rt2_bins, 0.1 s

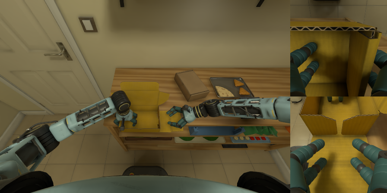R 398 -146 900, 1 82 -58, 100 0 1, 43, tips 18 -30 131, 19 30 131, -19 29 131, -19 -29 131. L 390 107 878, 0 3 -100, 0 100 3, 69, tips 18 43 131, 19 -42 131, -19 -43 131, -19 43 131. Base. Head 0 54. Camera 124 -1 1501, 58 0 -81, 0 -100 0

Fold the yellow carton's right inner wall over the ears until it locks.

0 125 124 128 130 113 133 165 128 129 128 128 125 128 128 125 128 128 131 128 128 128 128 128 128 128 101 128 128 128 128 128 128 128 128 128 128 128 128 128 128 128 128 128
